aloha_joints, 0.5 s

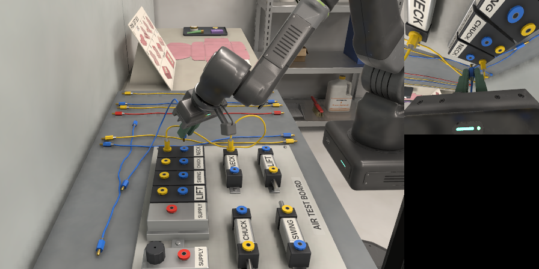R joints -29 42 96 -51 48 117, 591 101 113, 36 -45 -82, 78 63 -1, 12. Torso joints 454. Base. Camera 571 898 524, -2 -88 -47, -100 2 0
[-0.504, 0.737, 1.682, -0.885, 0.830, 2.044, 0.11, 0.454, 0.000, 0.000, 0.000]

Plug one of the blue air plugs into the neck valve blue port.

[-0.497, 0.752, 1.681, -0.885, 0.813, 2.059, 0.00, 0.454, 0.000, 0.000, 0.000]
